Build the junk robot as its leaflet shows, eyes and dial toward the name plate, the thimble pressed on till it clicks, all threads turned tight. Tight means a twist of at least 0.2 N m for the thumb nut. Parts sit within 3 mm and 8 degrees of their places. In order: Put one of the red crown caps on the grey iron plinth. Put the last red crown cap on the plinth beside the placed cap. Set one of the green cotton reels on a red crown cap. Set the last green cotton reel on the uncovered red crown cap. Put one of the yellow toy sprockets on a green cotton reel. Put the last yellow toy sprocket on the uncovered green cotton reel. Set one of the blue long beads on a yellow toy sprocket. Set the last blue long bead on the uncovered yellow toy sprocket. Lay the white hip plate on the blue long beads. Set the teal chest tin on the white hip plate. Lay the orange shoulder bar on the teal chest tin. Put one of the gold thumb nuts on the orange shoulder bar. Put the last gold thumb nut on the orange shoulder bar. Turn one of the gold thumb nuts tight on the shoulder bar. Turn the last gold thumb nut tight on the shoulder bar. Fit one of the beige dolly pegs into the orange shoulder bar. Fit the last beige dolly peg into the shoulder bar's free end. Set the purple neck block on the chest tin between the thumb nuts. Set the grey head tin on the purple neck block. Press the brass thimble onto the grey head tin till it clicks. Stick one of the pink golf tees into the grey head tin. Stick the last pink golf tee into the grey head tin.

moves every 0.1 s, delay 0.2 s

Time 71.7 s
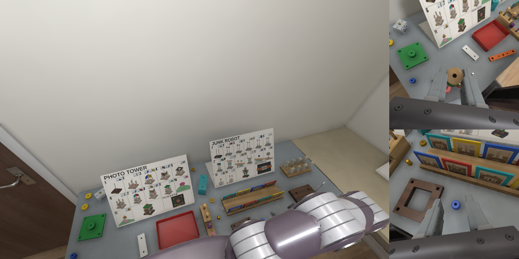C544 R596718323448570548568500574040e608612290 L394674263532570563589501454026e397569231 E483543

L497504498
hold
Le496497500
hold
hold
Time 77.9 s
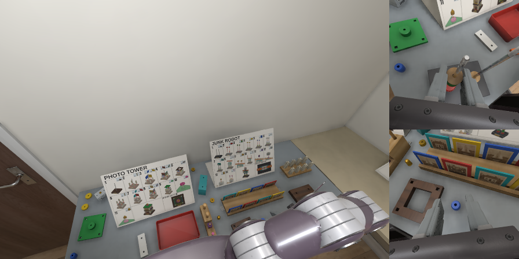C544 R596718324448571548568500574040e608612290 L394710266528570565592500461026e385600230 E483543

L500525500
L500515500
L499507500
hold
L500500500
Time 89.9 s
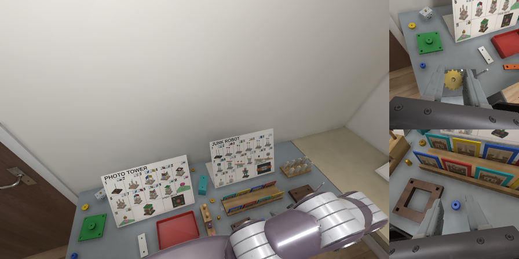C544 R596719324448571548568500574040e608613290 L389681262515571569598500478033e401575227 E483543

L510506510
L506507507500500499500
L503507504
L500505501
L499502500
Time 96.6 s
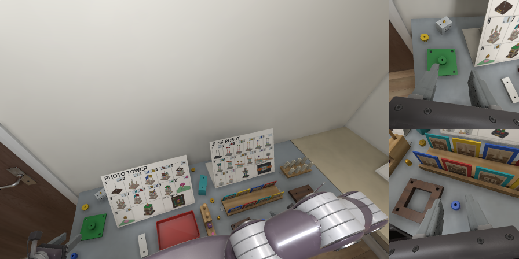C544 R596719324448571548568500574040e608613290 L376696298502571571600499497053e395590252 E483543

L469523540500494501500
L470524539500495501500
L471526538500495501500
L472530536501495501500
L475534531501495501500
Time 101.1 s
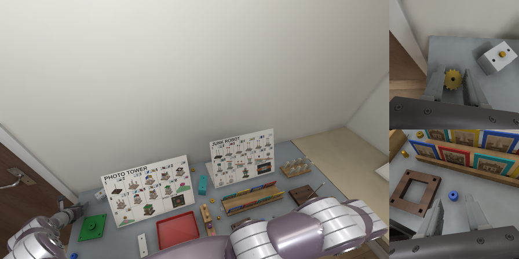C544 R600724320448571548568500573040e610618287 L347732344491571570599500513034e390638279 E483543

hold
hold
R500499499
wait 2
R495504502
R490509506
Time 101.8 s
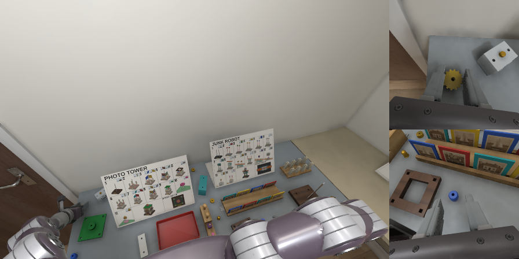C544 R600724320448571548568500574040e610618287 L347732344491571570599500513034e390638279 E483543

R486513508
R485516509
R488517509
R491516506
R495512502
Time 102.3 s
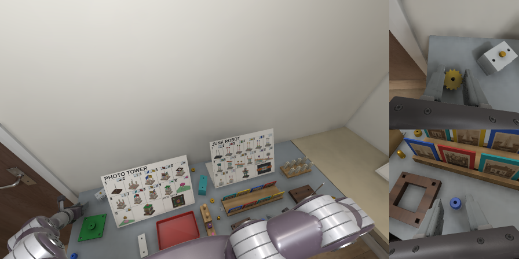C544 R594731324448571548568500574040e608623290 L347732344491571570599500513034e390638279 E483543

R499508500
hold
R500500500
hold
hold
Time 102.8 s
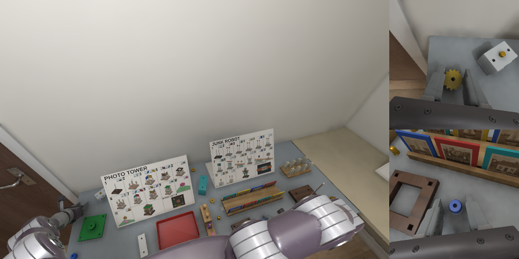C544 R592736326448571548568500574040e607628292 L347732344491571570599500513034e390638279 E483543

R500499499500500500474
hold
hold
hold
hold
R500500499500500500491
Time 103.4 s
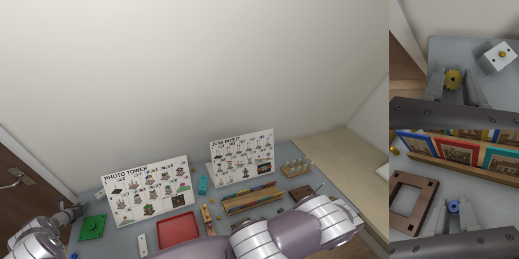C544 R592736326448571548568500574021e607628292 L347732344491571570599500513034e390638279 E483543

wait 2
R499493499
R495486498
R485477494
R474472490
R473474490
R478481492
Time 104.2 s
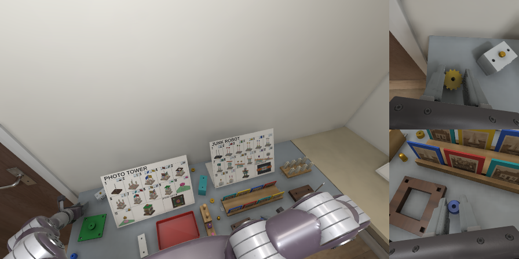C544 R587729324449571548568500573021e606622292 L347732344491571570599500513034e389638279 E483543

R488490496
hold
hold
hold
B499500501
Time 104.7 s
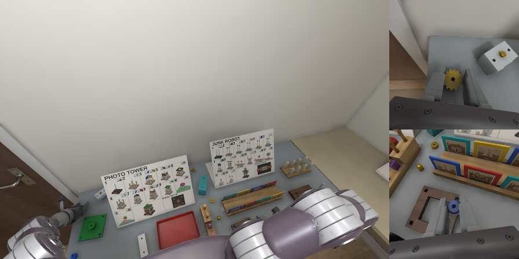C544 R580722322448571548568500574021e604613291 L347732344491571570599500513034e390638279 E483543

B494503509
B485509525
B475514542
B466518554
B460521562
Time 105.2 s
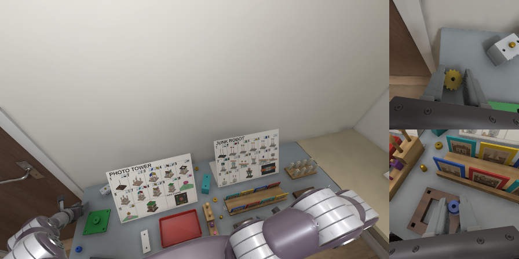C544 R580723320448571548568501574021e605613288 L347732342490571570599501513034e390638280 E483543

B459522565
B461520563
B467517555
B475513541
B485508525
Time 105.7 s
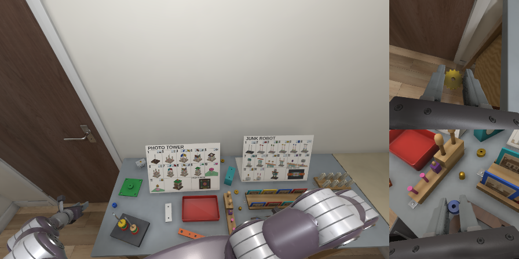C544 R581722322448571548568500573021e607613292 L348732344491571570599500513034e392638285 E483543

hold
hold
hold
hold
hold
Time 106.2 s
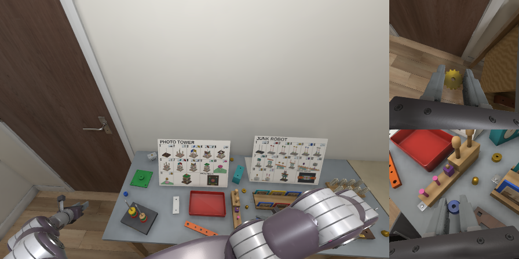C544 R580722322448571548568500573021e604613291 L347732344491571570599500513034e390638279 E483543

hold
hold
hold
hold
R489495501500498500500 L510493497500503500500
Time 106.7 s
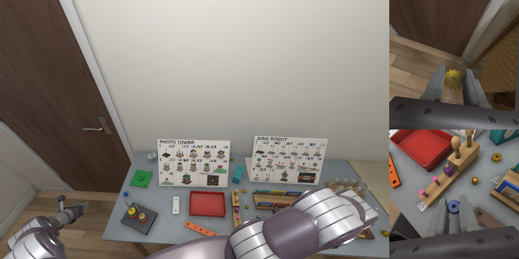C544 R580722322448571548568500573021e604613291 L348732344491571570599500513034e390638280 E483543

R477489502500496500500 L522485493500506500500
R464483503500493500500 L533477489500510499500
R454479504500491501500 L543472486500514499500
R449478504500491501500 L548469486500515499500
R449477504501491501500 L549468486500515499500
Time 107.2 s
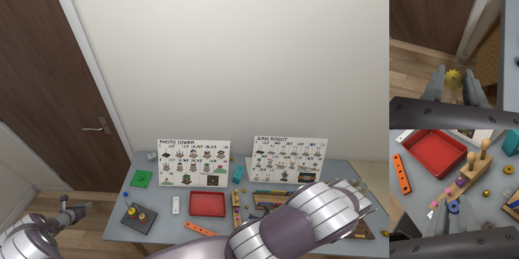C544 R568717323445571544562500578021e600609295 L358725341498571571600501502034e391629279 E483543

R449477504501490501500 L548469485500516499500
R449477505500490500500 L548469484501516499500
R450477505500491500500 L549469485501515498500
R450477504501491501500 L549468485500515498500
R450477504501490501500 L548468484500516499500
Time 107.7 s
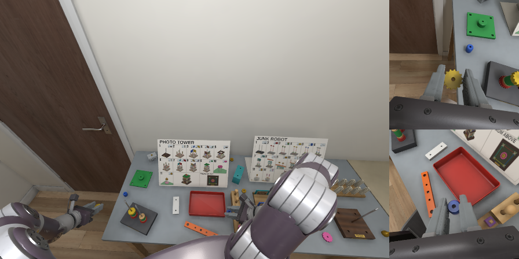C544 R540706326439572533548500588021e583597309 L384709333516571569597501476034e396607277 E483543

R450477505501490501500 L548468484500516499500
R450477505501491501500 L548469484500516499500
R450477505500491501500 L548469483500515499500
R451477505500490501500 L548468483500515499500
R451477505501490502500 L547469484500515499500
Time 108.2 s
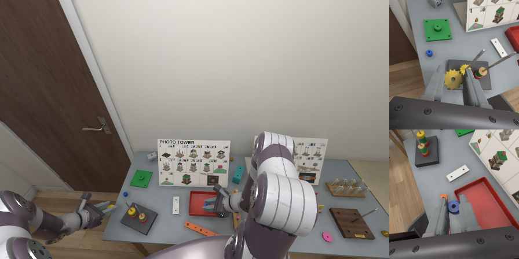C544 R513694329434572522531500595021e556585319 L410692325534571561587501451034e406588275 E483543

R450476506501491502500 L539475487500513499500
R450476506500491501500 L528482490500509499500
R450477506500490501500 L515490494501505499500
R451478506500491501500
R460481505500493501500
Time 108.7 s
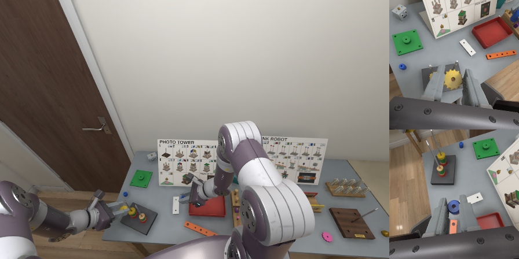C544 R485682332431571510514500599021e530574317 L429680319546571553575500434034e417574273 E483543

R471486504500495501500
R485492502500497501500
hold
R501498500
hold
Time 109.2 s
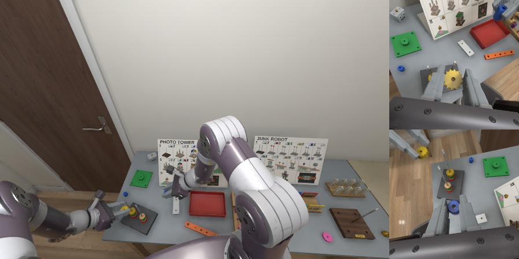C544 R470675333430571502504501600021e520568313 L430680319547571553574500433034e418574273 E483543

hold
hold
L505500503
L509500508
R501499499 L513501513
L515502515500500500500
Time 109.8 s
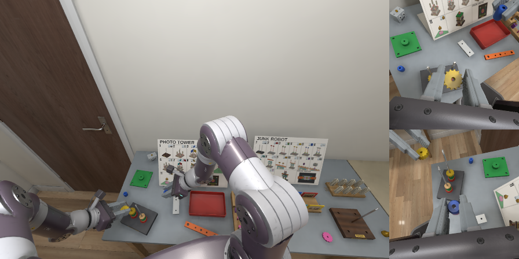C544 R470675334430571503504500600021e520568314 L430680320547571553574500433034e418574273 E483543

L513504513
L510507509
L506507504
L502505500
L501502499
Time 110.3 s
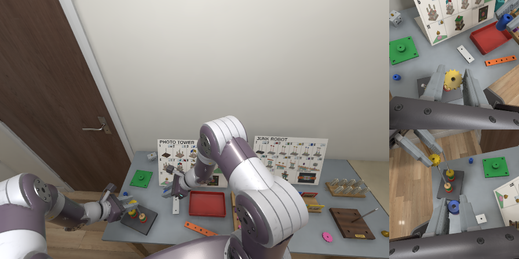C544 R469675333430571503504500600021e519568313 L437682327547571552574500433034e422576278 E483543

L501500499
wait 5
L501499499
hold
hold
L501502499
L502505499
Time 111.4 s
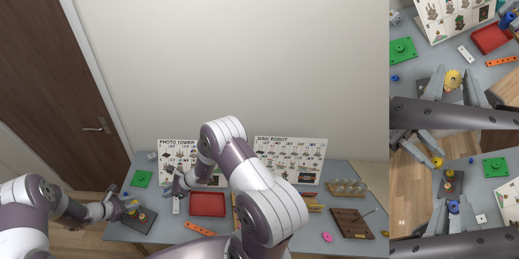C544 R470675333430571503504500600021e520568313 L437684327547571553574500433034e422578279 E483543

L502505499
L501504499
L500502499
hold
hold
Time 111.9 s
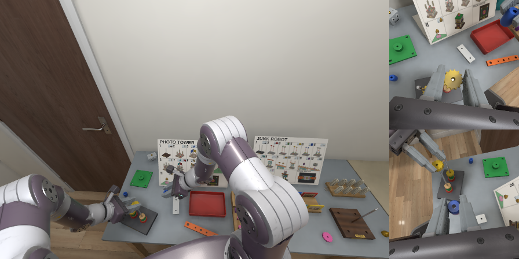C544 R470675333430571503504500600021e520568313 L438686327547571553574500433034e422580280 E483543

L501502499
L501505499
L501506499
L500505499
L501503500
L502501502
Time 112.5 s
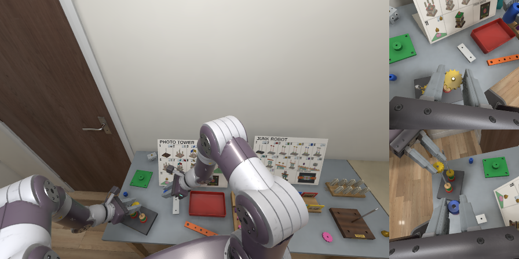C544 R470675333430571503504500600021e520568313 L438688327547571553574500433034e421582281 E483543

L502501502
L502501502500500500500
L502502501
L501503500
hold
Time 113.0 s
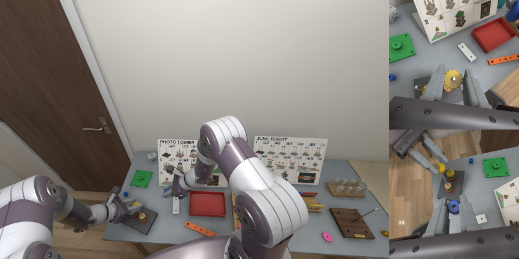C544 R469675334430571503504500600021e520568314 L438690328547571552574500433034e421583282 E483543

hold
hold
L501500499
L502497498
L502498498
L502500498
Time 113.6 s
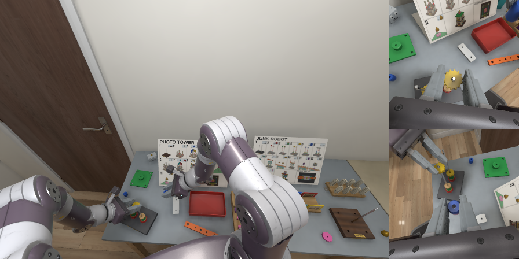C544 R469675334429571503504500600021e519568314 L438689328547571553574500433034e421583282 E483543

L501501499
L499501500
L498501500
L498501501
L500501500
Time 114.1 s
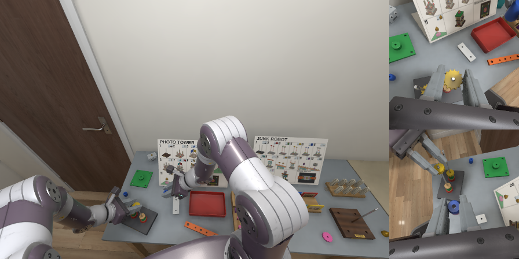C544 R469675333429571503504500600021e520568314 L438690327548571552574500433034e421583281 E483543

L501501499
hold
hold
L502499499
hold
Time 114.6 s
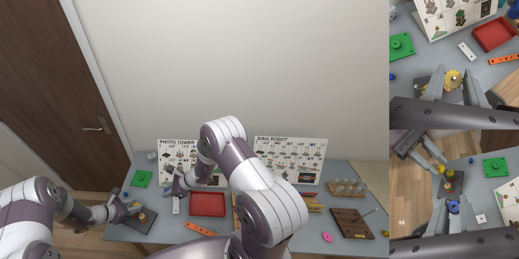C544 R470675333430571503504501600021e520568314 L438691327547571552574500433034e421583282 E483543

L501501499
L500509499
L501518499
L501528499
L501535498
